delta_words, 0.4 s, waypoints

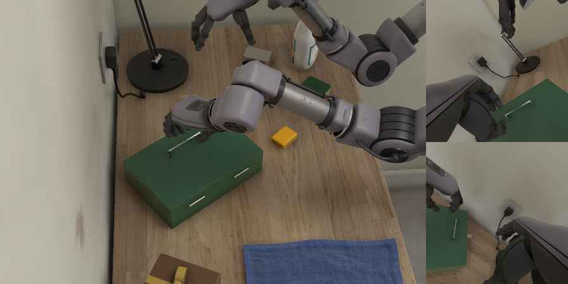R 21 1003 1206, 0 100 0, -100 0 -7, 96, tips 15 -12 123, 26 105 124, 5 106 125, -16 106 122, -40 102 103. L -47 1089 1013, -15 98 11, 70 19 -69, 24, tips 16 -29 123, 22 -66 125, 5 -69 125, -13 -70 122, -33 -71 109. Camera 1262, 0 74 67, 100 0 0

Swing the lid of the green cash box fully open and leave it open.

R right 0 tipaway 0 L left 9 down 42 away 47 cw 10 tipleft 3 open 6t499504501i500496501m500499501r500500500l500500500
